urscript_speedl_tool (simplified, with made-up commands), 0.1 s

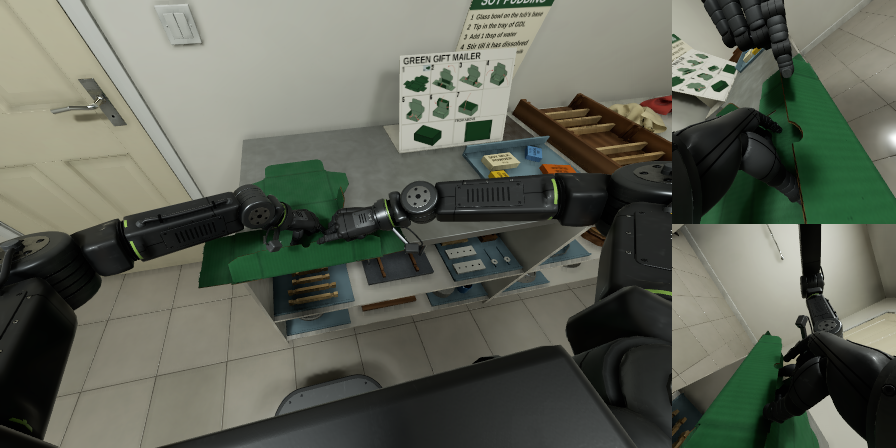R -2 453 308, -47 86 20, -86 -39 -31, 42, tips 9 2 104, 13 77 105, 5 37 62, -8 34 55, -18 33 50. L -69 524 355, 2 100 1, -89 2 -46, 63, tips 14 13 102, 13 -87 104, 5 -37 62, -8 -34 56, -18 -33 50. Base. Head -12 52. Camera 534, 0 79 62, 100 0 0

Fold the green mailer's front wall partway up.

right: speedl(in_tool([0.077, -0.140, -0.166, 0.25, 0.25, 0.08]), a=5)
right: rq_move(38)
right: set_thumb([0.003, -0.023, -0.015])
right: set_index([0.000, 0.000, 0.000])
right: set_middle([0.000, 0.000, 0.000])
right: set_ring([0.000, 0.000, 0.000])
right: set_little([0.000, 0.000, 0.000])
left: speedl(in_tool([-0.002, 0.003, 0.000, 0.00, 0.00, 0.00]), a=5)
left: rq_move(103)
left: set_thumb([0.000, 0.000, 0.000])
left: set_index([0.000, 0.000, 0.000])
left: set_middle([0.000, 0.000, 0.000])
left: set_ring([0.000, 0.000, 0.000])
left: set_little([0.000, 0.000, 0.000])
set_base([0.000, 0.000, 0.00])
set_head([0.00, 0.00])
